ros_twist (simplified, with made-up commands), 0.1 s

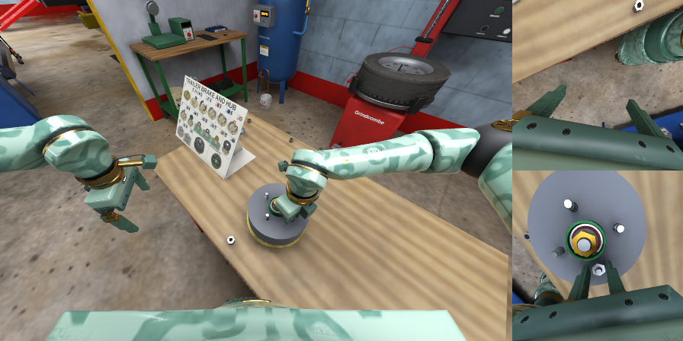R 346 -103 121, -1 0 -100, 58 -82 0, 28. L 344 302 190, 0 0 -100, -99 -16 0, 110. Base. Head 0 50. Camera 131 0 585, 64 0 -77, 0 -100 0

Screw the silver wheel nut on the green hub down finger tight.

right_twist: {linear: {x: 0.003, y: -0.002, z: 0.001}, angular: {x: -0.01, y: 0.00, z: 0.03}}
right_gripper: {position: 0.000}
left_twist: {linear: {x: 0.000, y: 0.000, z: 0.000}, angular: {x: 0.00, y: 0.00, z: 0.00}}
left_gripper: {position: 0.110}
cmd_vel: {linear: {x: 0.000, y: 0.000}, angular: {z: 0.00}}
head: {pan: 0.00, tilt: 0.00}
